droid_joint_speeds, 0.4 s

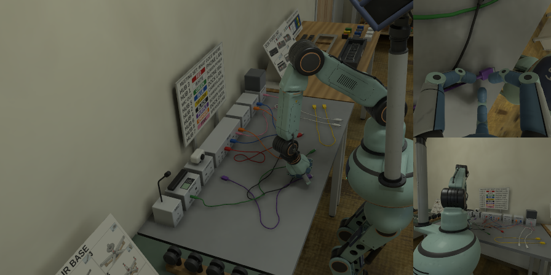R joints -31 42 127 149 -35 54, 243 88 818, -23 -43 -87, -96 -6 28, 25, tips 0 -20 133, 18 10 133, -18 10 133. Torso joints 303. Base. Camera -65 1486 1977, 40 -73 -55, -90 -42 -9

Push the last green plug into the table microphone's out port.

[0.00, -0.06, 0.02, 0.03, -0.03, -0.03, 0.83, 0.000, 0.000, 0.000, 0.000, 0.000, 0.000, 0.000, 0.000, 0.000, 0.000, 0.000, 0.000, 0.000]
